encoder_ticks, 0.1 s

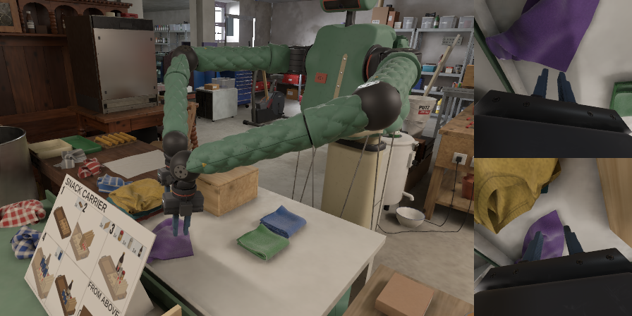R joints 93 27 -121 87 -89 58 -21, 851 -106 82, 6 0 -100, -99 15 -6, 41. L joints 85 24 -109 73 91 -62 -58, 936 79 87, 8 -8 -99, -95 30 -10, 20. Torso joints 790. Camera 1325 798 616, -60 -72 -35, -77 63 2
3104,2354,669,3041,1030,2708,1809,41,3017,2318,807,2879,3081,1346,1393,20,790

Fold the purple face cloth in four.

3098,2357,666,3045,1013,2699,1722,41,3017,2318,797,2895,3067,1332,1368,20,790
